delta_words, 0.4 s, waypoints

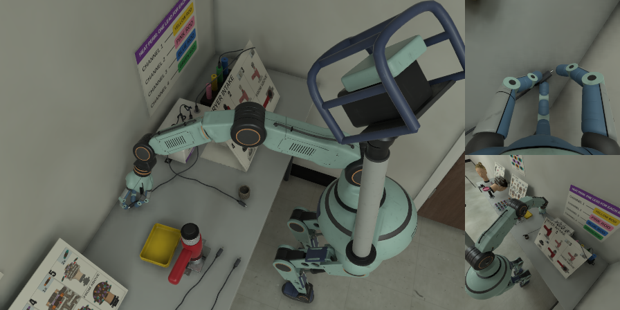R -343 1258 709, -31 91 -27, -92 -21 34, 23, tips 0 -9 148, 30 17 146, -12 10 148. Base. Camera 1276, 0 81 59, 100 0 0

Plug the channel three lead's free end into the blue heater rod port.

R right 44 down 2 near 31 ccw 11 close 15t501504501i500500500m504492497 B500500500
